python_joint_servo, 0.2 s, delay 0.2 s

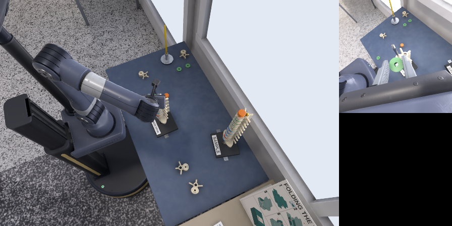R joints 46 7 96 38 94 -115, 353 -107 441, 27 60 -75, 91 -40 0, 32. Torso joints 535. Base. Camera 253 -581 1287, 14 40 -91, 92 -39 -3
arm.servo_j([0.802, 0.126, 1.677, 0.660, 1.639, -2.014])
arm.gripper.move(0.032)
torso.move(0.535)
base.move(0.000, 0.000, 0.000)

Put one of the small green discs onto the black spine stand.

arm.servo_j([0.665, 0.071, 1.660, 0.704, 1.613, -1.864])
arm.gripper.move(0.001)
